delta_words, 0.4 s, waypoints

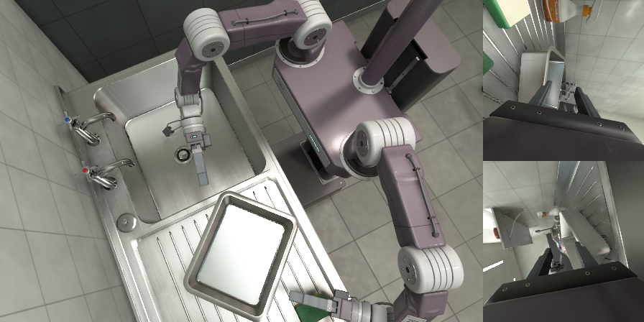R -116 924 207, 20 23 -95, -7 97 22, 54. L 139 926 -112, -95 21 22, -18 -97 15, 54. Camera 1090, 0 96 28, 100 0 0

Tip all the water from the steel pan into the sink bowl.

R right 5 down 11 near 25 tipnear 12 cw 2 tipright 4 L right 3 down 8 near 22 tipaway 8 ccw 6 tipleft 10
